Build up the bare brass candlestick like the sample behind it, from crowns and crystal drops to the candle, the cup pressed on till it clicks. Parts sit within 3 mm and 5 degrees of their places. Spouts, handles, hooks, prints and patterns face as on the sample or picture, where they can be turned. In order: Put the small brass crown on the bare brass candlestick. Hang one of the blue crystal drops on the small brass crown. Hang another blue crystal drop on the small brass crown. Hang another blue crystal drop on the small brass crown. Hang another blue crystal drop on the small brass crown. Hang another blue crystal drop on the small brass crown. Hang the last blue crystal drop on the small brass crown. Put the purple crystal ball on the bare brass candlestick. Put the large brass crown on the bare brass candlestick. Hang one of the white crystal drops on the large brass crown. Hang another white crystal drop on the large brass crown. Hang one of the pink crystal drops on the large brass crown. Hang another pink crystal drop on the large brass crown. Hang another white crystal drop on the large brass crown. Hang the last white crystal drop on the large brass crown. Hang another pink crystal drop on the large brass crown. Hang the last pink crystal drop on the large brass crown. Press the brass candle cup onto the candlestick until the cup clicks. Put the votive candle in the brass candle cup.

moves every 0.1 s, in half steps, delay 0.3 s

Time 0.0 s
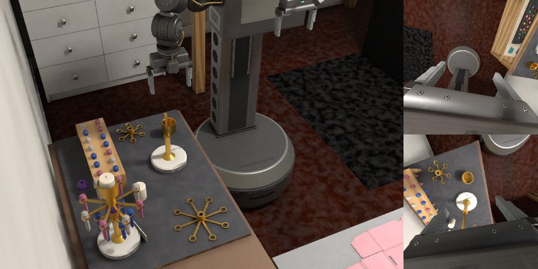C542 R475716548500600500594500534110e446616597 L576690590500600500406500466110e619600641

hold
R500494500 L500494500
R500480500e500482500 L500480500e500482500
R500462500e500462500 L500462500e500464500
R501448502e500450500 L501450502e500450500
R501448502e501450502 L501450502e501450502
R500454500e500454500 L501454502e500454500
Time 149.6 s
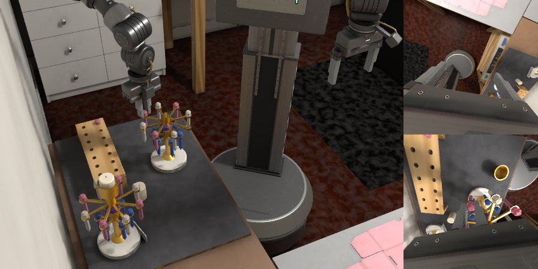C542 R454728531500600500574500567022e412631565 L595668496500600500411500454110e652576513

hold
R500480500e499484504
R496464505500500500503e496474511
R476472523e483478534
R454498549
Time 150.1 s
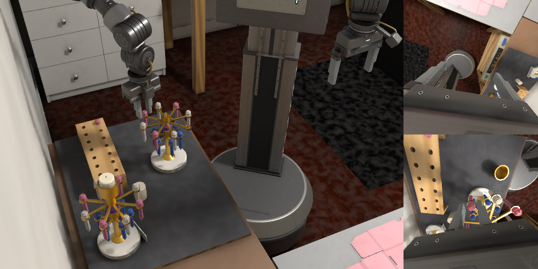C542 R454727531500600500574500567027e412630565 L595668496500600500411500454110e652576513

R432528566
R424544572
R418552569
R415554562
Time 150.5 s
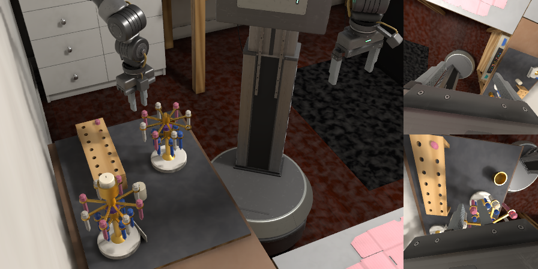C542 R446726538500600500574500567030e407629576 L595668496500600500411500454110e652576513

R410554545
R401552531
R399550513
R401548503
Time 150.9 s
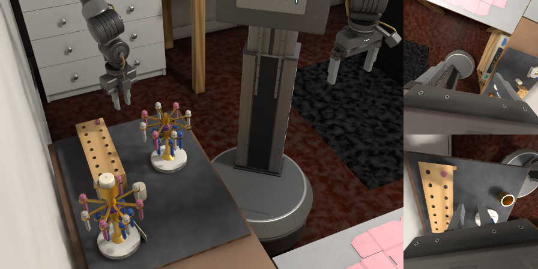C542 R429736550500600500574500567030e401636594 L595668496500600500411500454110e652576513

R428544498
R460538500
R485524499
hold
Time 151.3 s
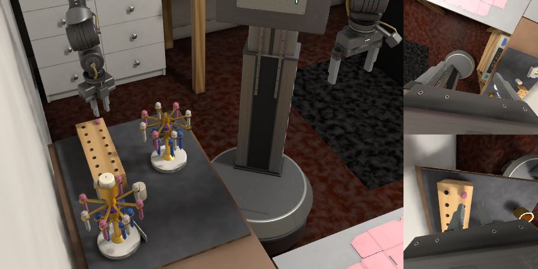C542 R411746552500600500574499567030e400640600 L595668496500600500411500454110e652576513

hold
hold
hold
R503516499
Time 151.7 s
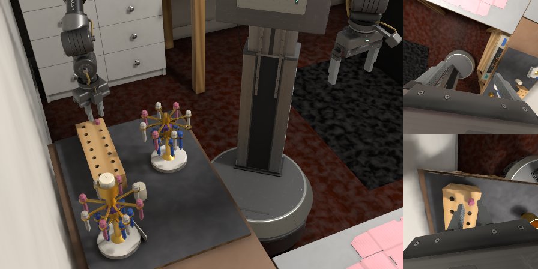C542 R409749552500600500574500567030e400641599 L595668496500600500411500454110e652576513

R503532499
R502534501
R502524501
hold
hold
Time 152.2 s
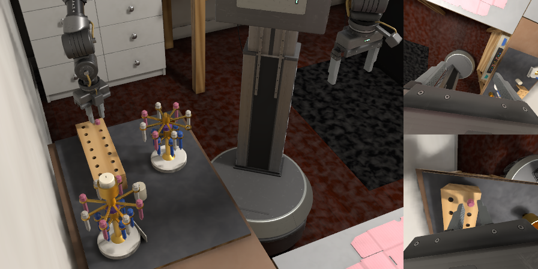C542 R410753552500600500574500567030e401643597 L595668496500600500411500454110e652576513

hold
R501500498500500500479
hold
R500500500
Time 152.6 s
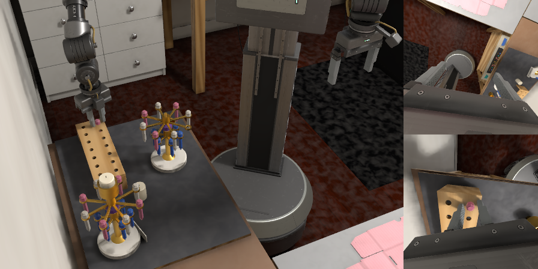C542 R410755552500600500574500567030e401644596 L595668496500600500411500454110e652576513

hold
R500486500
R500462500
R500430500
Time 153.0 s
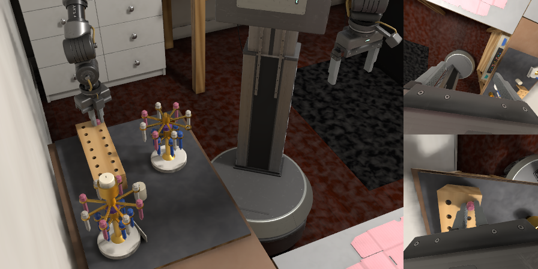C542 R410755552500600500574500567017e401644596 L595668496500600500411500454110e652576513

R499402502
R504386500
R511382498
R530388494
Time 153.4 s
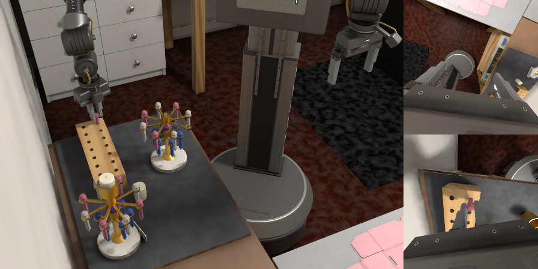C542 R410743552500600500574500567017e400639601 L595668496500600500411500454110e652576513

R550400487e500462496
R574418481e502462473
R593440475e506456449
R607460476e514458428
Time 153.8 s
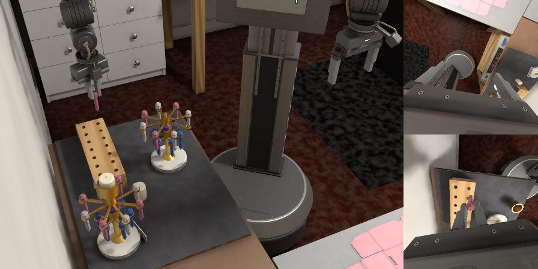C542 R415721551500600500574500567017e400633605 L595668496500600500411500454110e652576513

R612474474e519460415
R615482473e527454406
R616486469e538454395
R613486466
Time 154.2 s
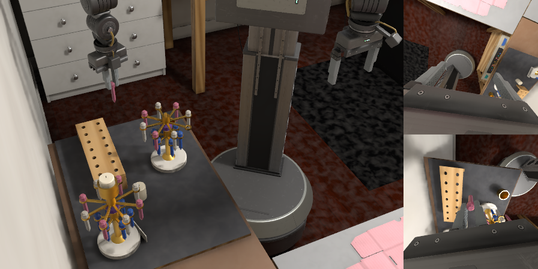C542 R434712546499600500574501567017e402625593 L595668496500600500411500454110e652576513

R614484460
R608484451
R603484443
R597486436e575474402
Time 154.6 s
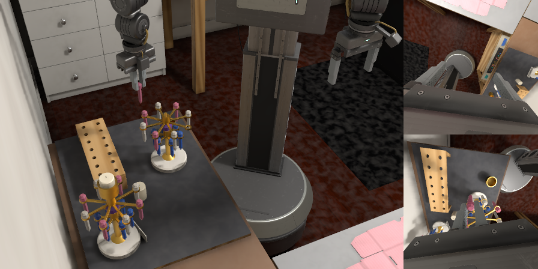C542 R456709539499600500574500567017e411617572 L595668496500600500411500454110e652576513

R593484430
R589490429
R584504431
R565520446
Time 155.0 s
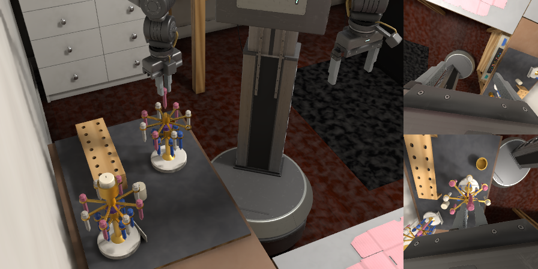C542 R475706527500600501574500567017e426612551 L595668496500600500411500454110e652576513

R535532469
R511532487
hold
hold
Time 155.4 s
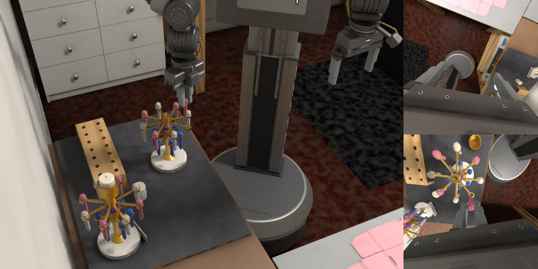C542 R489709516500600501574500567017e438615539 L595669496500600500411500454110e652576513

hold
hold
R502500501
hold
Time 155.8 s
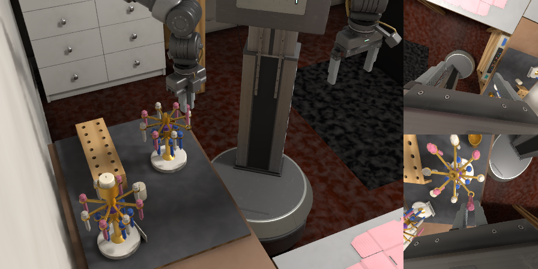C542 R488711516500600500574500567017e438617539 L595668496500600500411500454110e652576513

hold
hold
hold
hold
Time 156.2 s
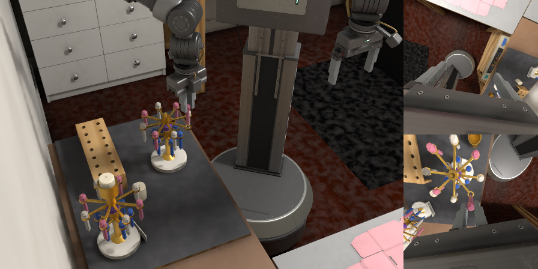C542 R489711516500600500574500567017e438617538 L595668496500600500411500454110e652576513

R500512500
R500524500
R499534502
R500536500e503522493
R500550500e504532491
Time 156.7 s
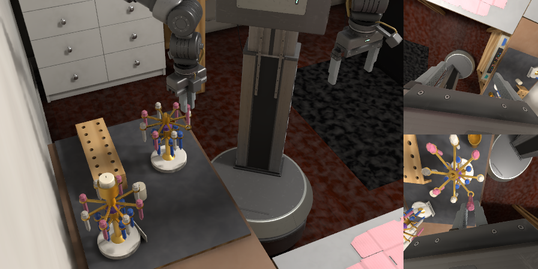C542 R489713516500600500574500567017e438618538 L595668496500600500411500454110e652576513

R500560500e509542488
R499556502
R500536500
R500518500
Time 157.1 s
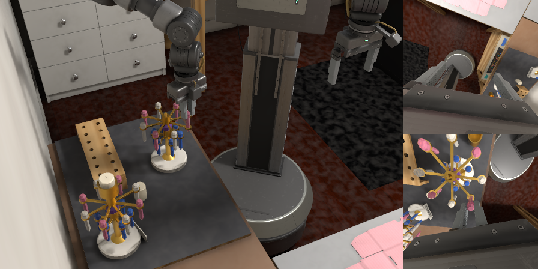C542 R489721516500600500574500567017e439625536 L595668496500600500411500454110e652576513

R500510500500500500510
hold
hold
hold
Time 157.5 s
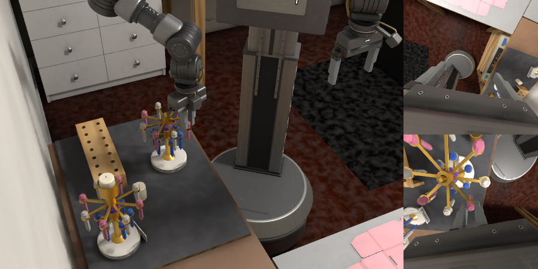C542 R489728516500600500574500567017e440629535 L595668496500600500411500454110e652577513

hold
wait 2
R502480501
R499458504500500500540
R489434517498500499540
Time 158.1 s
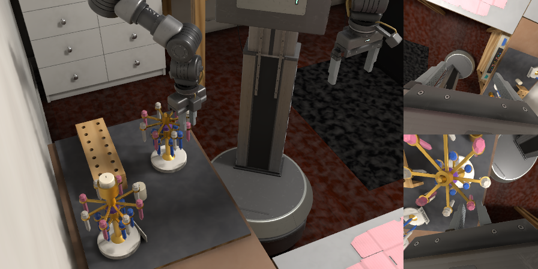C542 R489728516500600500574500567027e440629535 L595668496500600500411500454110e652577513

R476424536500502500540
R452446554500508500531e449454551
R430480567500516500500
R415512573500518500500
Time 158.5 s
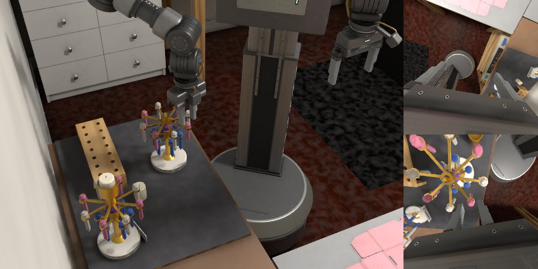C542 R487719518500600500574500567046e436621539 L595669496500600500411500454110e652577513

R415530573500516500500
R426546572502514501500
R439560575502510501500
R461572575500506500500
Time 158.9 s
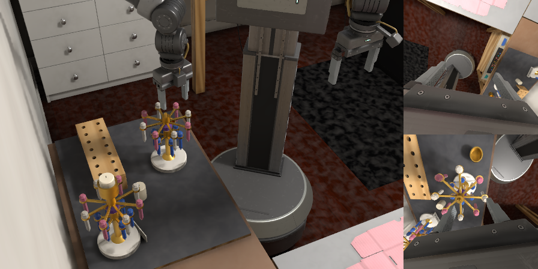C542 R474716531500600499580500560070e422621553 L595668496500600500411500454110e652576513

R478584571500504500500e471566536
R500594562500506500500e493572512
R516600549500510500500
R531598537500512500500
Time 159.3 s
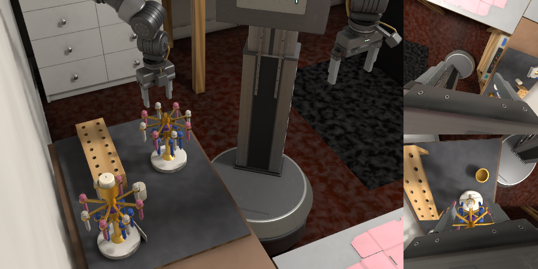C542 R463728545500600500584500554070e412632565 L595668496500600500411500454110e652576513

R535594531500512500500
R532574523500508500500e517582496
R522550515500506500500e511564504
R510524508e504532506
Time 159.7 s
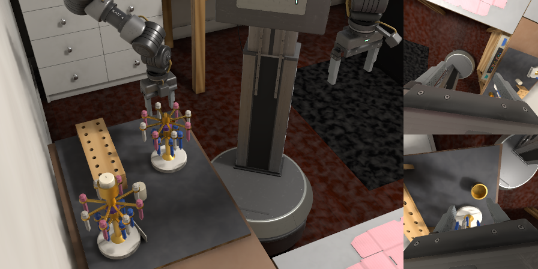C542 R466747554500600500587500549070e415649562 L595668496500600500411500454110e652576513

R503510503
hold
hold
hold
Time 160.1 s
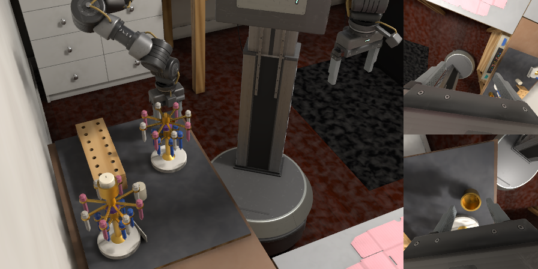C542 R470757557500600500589500546070e416657563 L595668496500600500411500454110e652576513

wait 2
R500500500
R500510500
R500526500
R499540502
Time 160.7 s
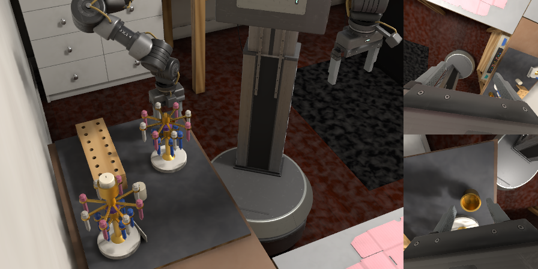C542 R470757557500600500589500546070e416657563 L595668496500600500411500454110e652576513

R499546502
R499542502
R502528501
R501512498
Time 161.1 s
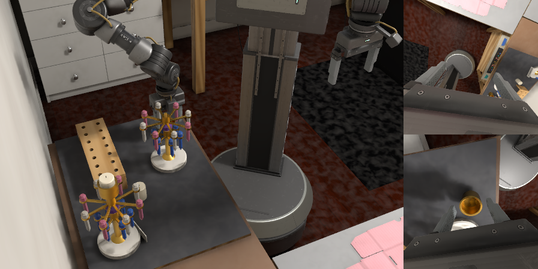C542 R470763557500600500589500546070e417662564 L595668496500600500411500454110e652576513

hold
R500500500
hold
R500500500500500500468
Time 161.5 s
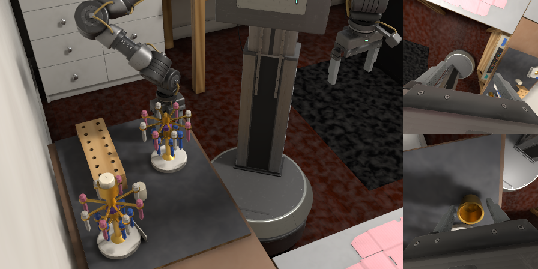C542 R470767557500600500589500546070e417664565 L595668496500600500411500454110e652576513

hold
R500500500
hold
hold
hold
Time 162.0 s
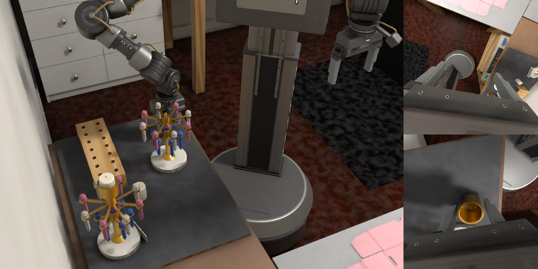C542 R470767557500600500589500546048e418665565 L595668496500600500411500454110e652576513

R500490500
R500472500
R494442500
R482412502500498500500e476434506
R469392503e468410516
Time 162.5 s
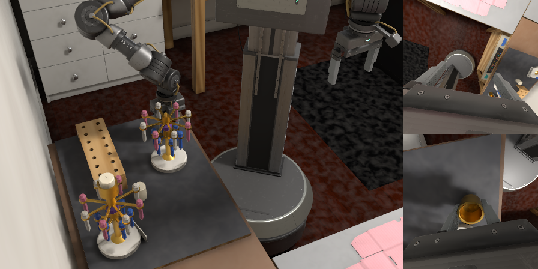C542 R470766557500600500589500546048e417663565 L595668496500600500411500454110e652576513

R464384504500498500500
R461384500500498500500
R462382494502496501500
R458386480502496501500
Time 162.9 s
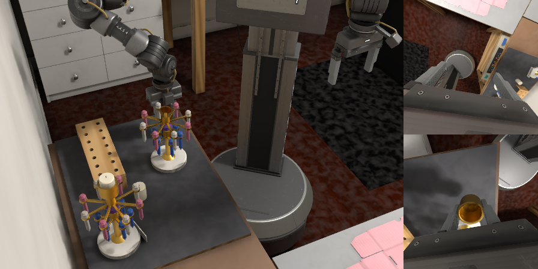C542 R466749558500600500589500546048e412648568 L595668496500600500411500454110e652576513

R458392463
R458398441500496500500e492420531
R462408426e505422510
R485432415500492500500e523430472
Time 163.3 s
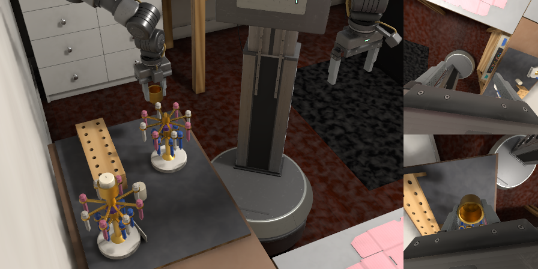C542 R458726555500600500588500548048e406631577 L595668496500600500411500454110e652576513

R528464410500486500500e545452425
R564496411499484502500e563476391
R586514415
R582518431500496500500
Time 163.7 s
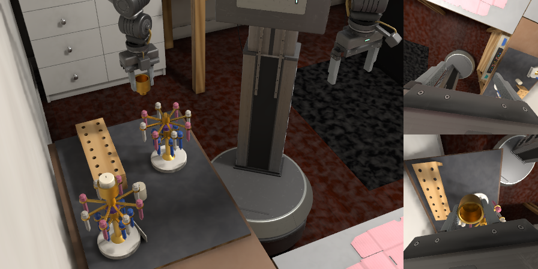C542 R453710541501600500586500552048e410618573 L595668496500600500411500454110e652576513

R564514449
R537508471
hold
R503500499
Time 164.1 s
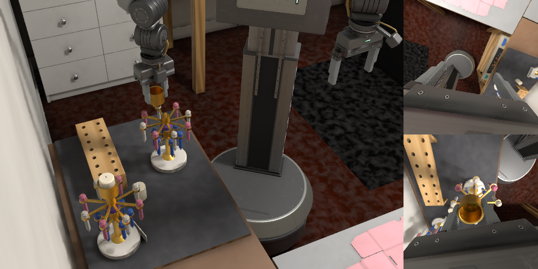C542 R468712526500600501582500557048e423618553 L595669495500600500411500454110e652576513

hold
hold
hold
hold
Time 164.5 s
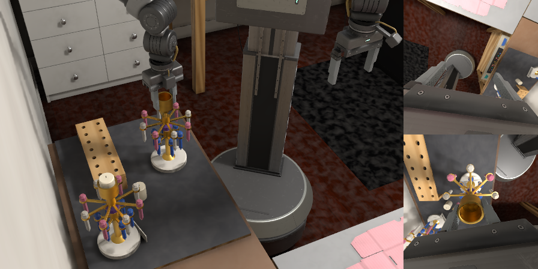C542 R471713523500600500582500557048e424618551 L595668496500600500411500454110e652576513

hold
hold
hold
hold
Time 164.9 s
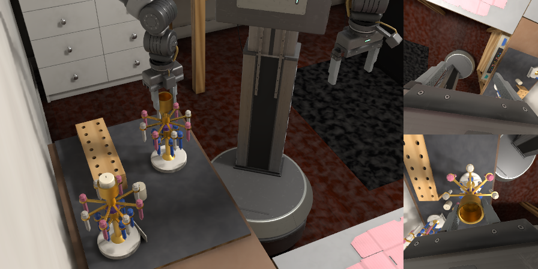C542 R471713523500600500582500557048e424618551 L595668496500600500411500454110e652576513

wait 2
R499508502
R499516502
R499520502
R500518500
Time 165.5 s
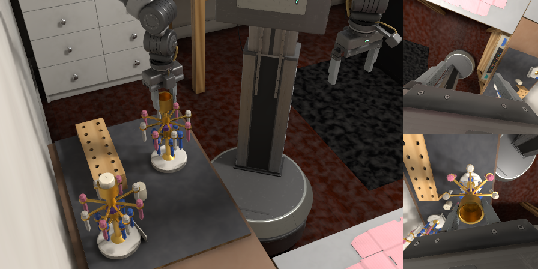C542 R471713523500600500582500557048e424619551 L595668496500600500411500454110e652576513

R500518500
R500518500
R500516500
R500520500
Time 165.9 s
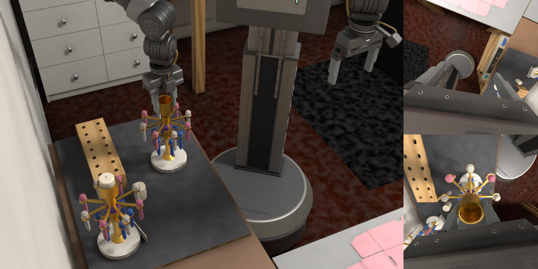C542 R471717523500600500582500557048e424622551 L595668496500600500411500454110e652576513

R500526500
R498530499
R498532499
R497530501
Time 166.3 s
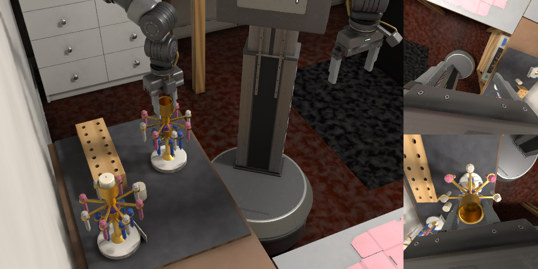C542 R471718523499600500582501557048e424622550 L595668496500600500411500454110e652576513

hold
hold
R497520501
R497512501e503500497
R497504501
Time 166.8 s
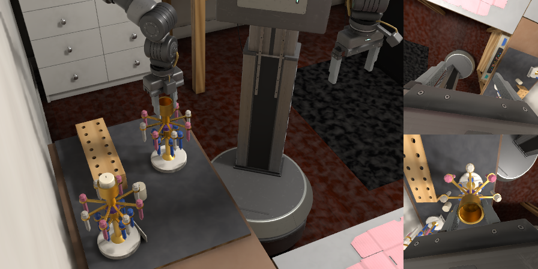C542 R471718523500600499582500557048e424623550 L596668496500600500411500454110e652576513

R499498502
R499496502
hold
hold
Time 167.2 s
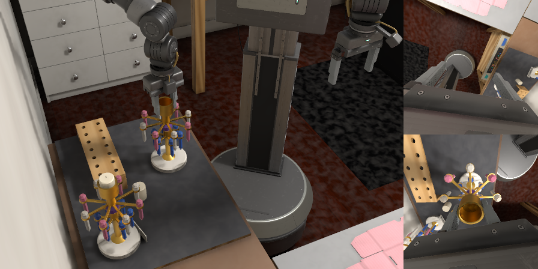C542 R471718523500600500582500557048e424622550 L595669496500600500411500454110e652576513

R499498502500500500514
hold
hold
R500500500
hold
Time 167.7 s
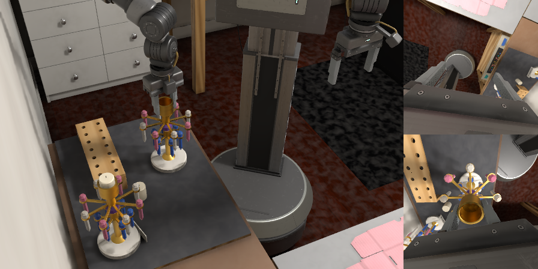C542 R471718523500600499582500557048e424622551 L595668496500600500411500454110e652576513

hold
R500500500
hold
hold
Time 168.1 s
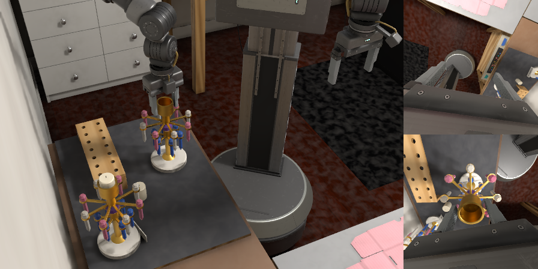C542 R471718523500600500582500557062e424622550 L595668496500600500411500454110e652576513

R500474500
R501448496500500500496
R508426478
R514430456
R507472430e534476472
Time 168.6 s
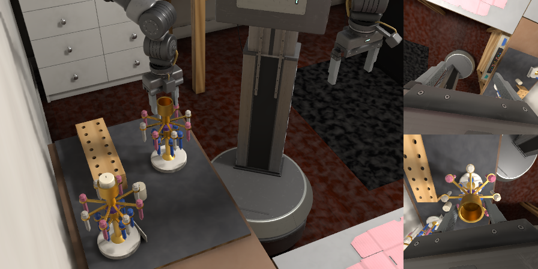C542 R471713523500600500582500557062e424618551 L595668496500600500411500454110e652576513

R495522412
R479562413
R470582422
R463592439
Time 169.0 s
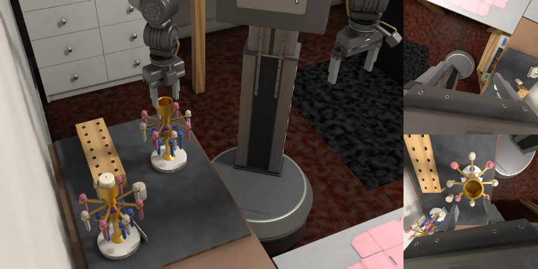C542 R473706511500600500582500557058e429614547 L595668496500600500411500454110e652576513

R463598452
R462600458e517562477
R461602457e521564478
R459602457
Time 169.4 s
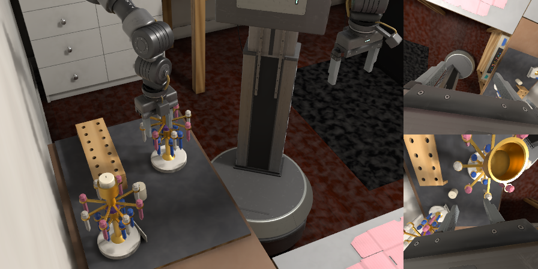C542 R466723498500600500582499557058e433626541 L595668496500600500411500454110e652576513

R458604458
R458596458
R458592463
R468572473
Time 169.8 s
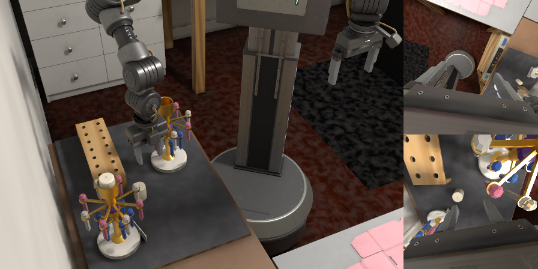C542 R459743490500600500582499557058e438639536 L595668496500600500411500454110e652577513

R475550480
R486526491
hold
hold
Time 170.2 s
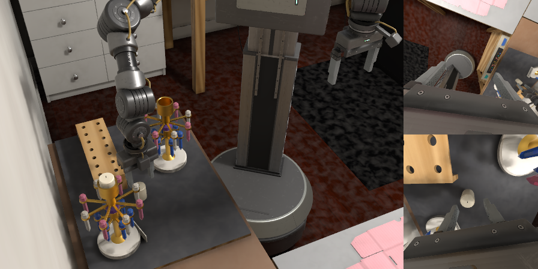C542 R452757484500600500582500557058e444651533 L595668496500600500411500454110e652577513

hold
R500500500
hold
hold
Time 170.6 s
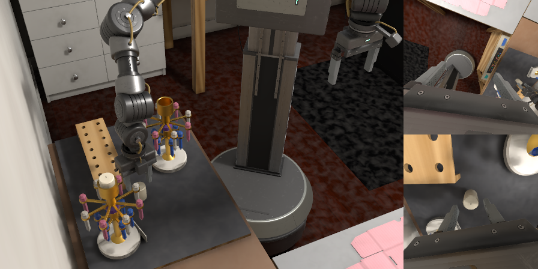C542 R451758483500600500582500557058e445652533 L595668496500600500411500454110e652577513

R499516502
R499528504
R500530504
R500518500
hold
R500502500
